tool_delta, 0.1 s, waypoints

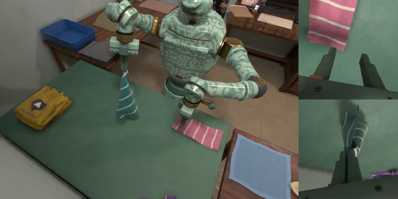R -94 453 559, -9 98 -15, 100 9 -2, 2. L 192 640 421, 0 100 -1, -49 0 -87, 44. Base. Camera 1541, 3 77 64, 100 -3 0

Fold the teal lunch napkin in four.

R497500476499502462504 L500500500500500500500
